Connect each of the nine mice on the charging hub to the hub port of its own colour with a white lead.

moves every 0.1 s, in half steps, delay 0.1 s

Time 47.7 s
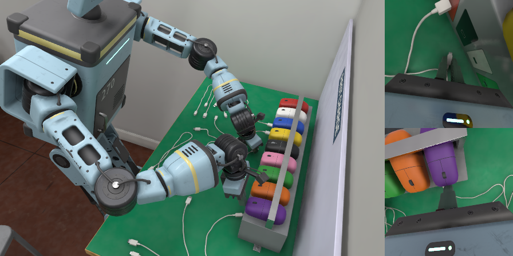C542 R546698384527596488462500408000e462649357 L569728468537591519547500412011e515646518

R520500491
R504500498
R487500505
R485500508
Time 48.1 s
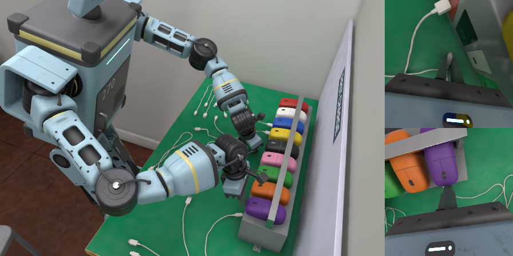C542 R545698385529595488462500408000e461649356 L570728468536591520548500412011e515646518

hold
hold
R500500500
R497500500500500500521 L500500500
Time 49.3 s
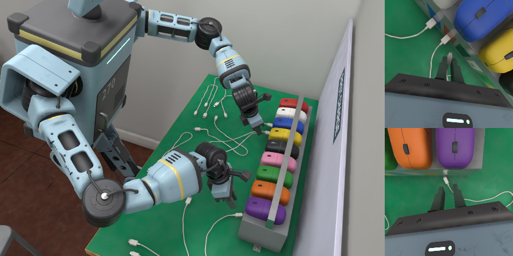C542 R541709391544590495488500401021e453654352 L574709481541591507518500402011e519631542

R513552507500476489500 L525454576500536500500e490466592
R516544504500482492500 L529456577501534499500
R510538501500490494500 L526468577503534500500
R510522498 L529470574500536500500
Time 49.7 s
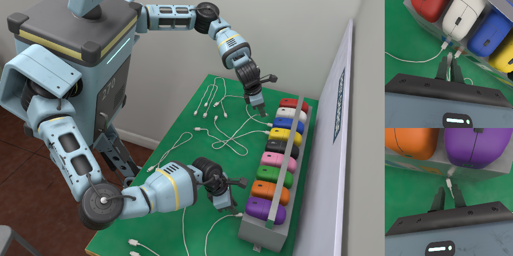C542 R543719392550587501502500400021e451658353 L579700498543590497492501400011e516625561

R504512498 L529478571500538500500
L530488564500536500500
L533502556500530500500e487500531
L534512546500522500500e493504516
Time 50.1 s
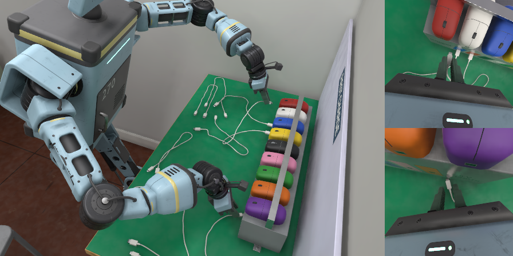C542 R544721392550587501502500400021e451659353 L586697512540590485467500406011e512624572

L526516528501512499500
L517516508
L507512498
hold
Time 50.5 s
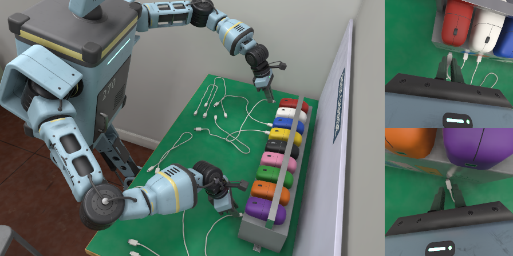C542 R544721392550587501502500400021e451659353 L590700515540590484462500408011e512626571

R500500500
hold
L501500501
R506502500500498500500 L506500500
R508506500 L508498497
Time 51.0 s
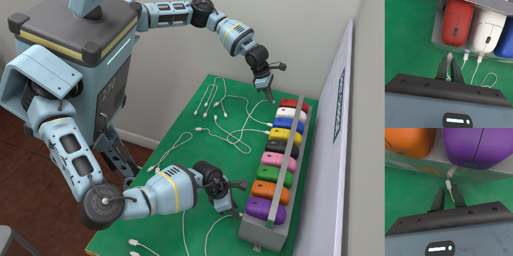C542 R544721392550587501502500400021e452659353 L590700515540590484462500408011e512626571

R510510501500498500500 L510500495
R507514501 L511500497
R504516501 L513500495
R500518500 L514498494
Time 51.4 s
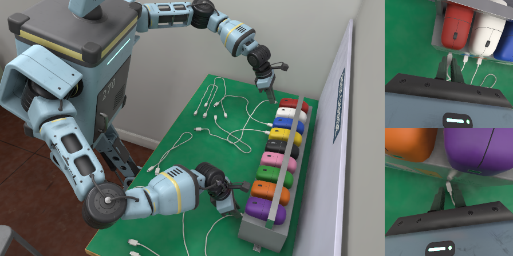C542 R546723392550587501503500400021e453660355 L592700514540590484462500408011e513627569

R500514500 L514498494
R500510500 L514498494
R500506500 L515498492
R500504500501500501479 L518498492
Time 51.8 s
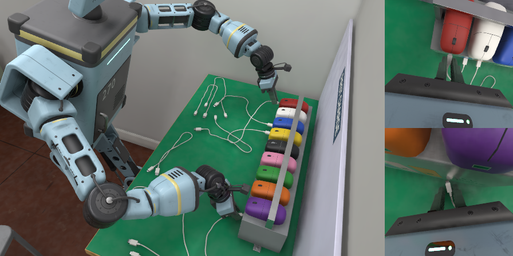C542 R546726392550586501503500400021e453661355 L595700513540590484462500408011e514627566

L520498491
R501502499500500500500 L522498491
hold
R504504498 L521498492
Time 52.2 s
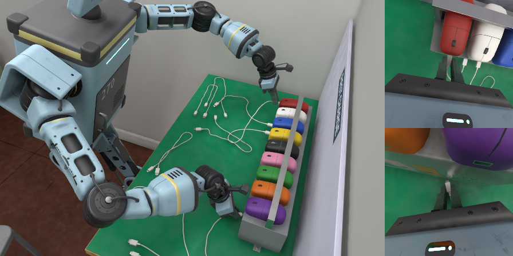C542 R545726392550586502503500400011e452661355 L595700513538591485462500408011e515628564

L508498497
L494500503
L492498503
L493498502499500499500
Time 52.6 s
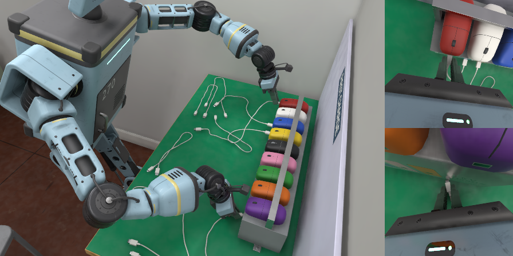C542 R546726392550587502503500400011e452661355 L595700513540590484462501408011e514627567

hold
hold
L500500500500500500500
hold
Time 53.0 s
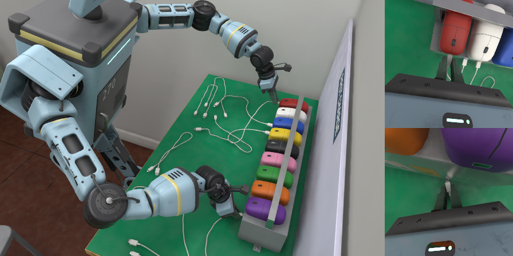C542 R546726392550587502503500400011e452661355 L595700513541590484462500407011e514628567

hold
hold
L500500500
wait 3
R500500500 L500500500500500500516
R496492502
R487478502500504500500 L499498501500500500517
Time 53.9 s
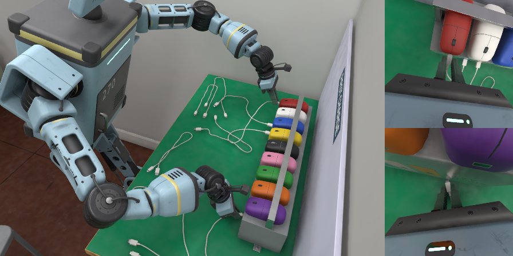C542 R545725392550587502503500400011e452661355 L595700513541590484462500407027e514628567

R482458499500514500500 L492486503500502500500
R477444498500522500500 L483474506500506500500
R477434495499526499500 L476472505500518500500
R479432491499528499500 L473476505500530500500
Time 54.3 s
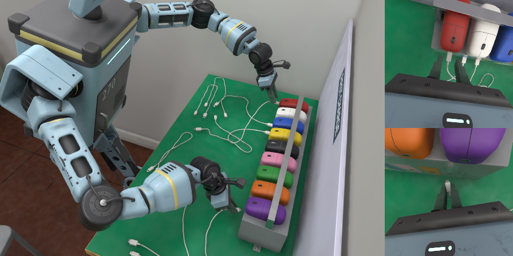C542 R541714392550586494489500401011e450659352 L592696514540590481456500410030e512626571

R484432485501530499500 L476484502500536500500
R487438485501530499500e505478491 L477488501500538500500
R492450485499526499500 L476492499499540501500
R498462487499520499500 L474492498497540500500
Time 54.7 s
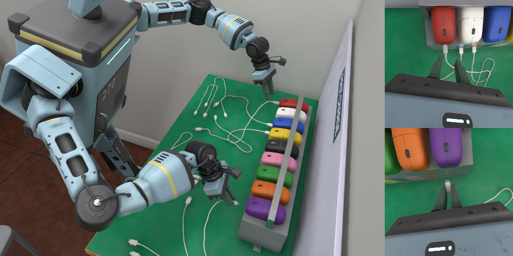C542 R538701388549586484468500405011e450655350 L587693514533590470433500425030e509626577

R505476491500514500500 L472494498499538499500
R510484493 L470494497499538499500
L469496498500540500500e492500514
R503498497 L467498497500540500500e492500512
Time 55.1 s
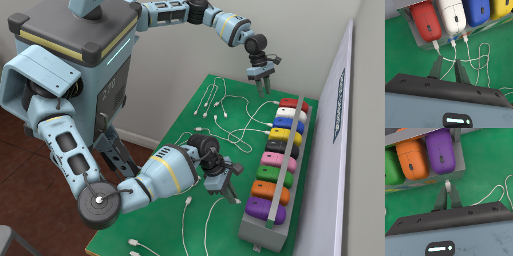C542 R539697387548586481463500407011e452654350 L580692514524589461415500448030e507626581

L465500497499538499500e492502512
L462500494497538500500
L459504494499540501500
L459502494500540500500
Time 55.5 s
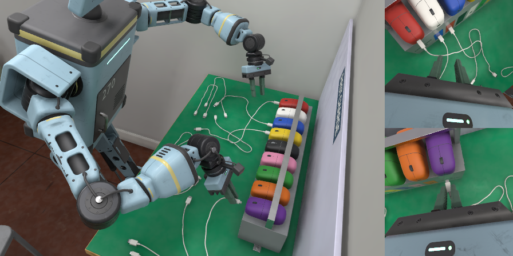C542 R539697387548586481463500407011e452653350 L572691513512588455403500474030e505627583

L457504493500538500500
L456504491499538501500
L456506491497540500500
L453508491497540500500
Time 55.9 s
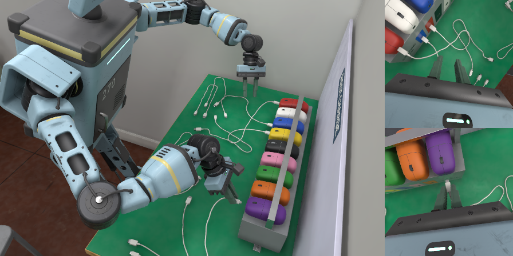C542 R539697387548586481463500407011e452653350 L563692511499588452400500503030e504629584

L453510491499538501500
L453510489499538501500e503502497
L452514487499538501500
L452512487500538500500
